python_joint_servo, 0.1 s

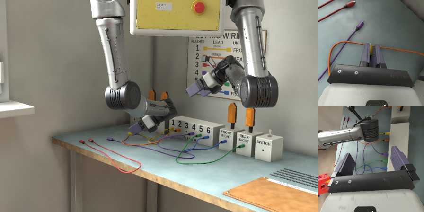R joints -36 3 -1 140 -135 73 -48, 239 -119 227, 41 68 -61, 80 -59 -12, 94. L joints -2 -7 -33 77 -59 -101 -69, 341 133 43, 19 81 -56, 97 -23 0, 11. Torso joints 546. Base. Camera -1452 137 456, 98 -6 -17, -6 -100 2
right.servo_j([-0.629, 0.052, -0.021, 2.445, -2.355, 1.279, -0.845])
right.gripper.move(0.094)
left.servo_j([-0.040, -0.118, -0.575, 1.343, -1.027, -1.757, -1.196])
left.gripper.move(0.011)
torso.move(0.546)
base.move(0.000, 0.000, 0.000)

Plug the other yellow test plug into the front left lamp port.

left.servo_j([-0.085, -0.095, -0.597, 1.527, -1.073, -1.764, -1.363])
left.gripper.move(0.000)
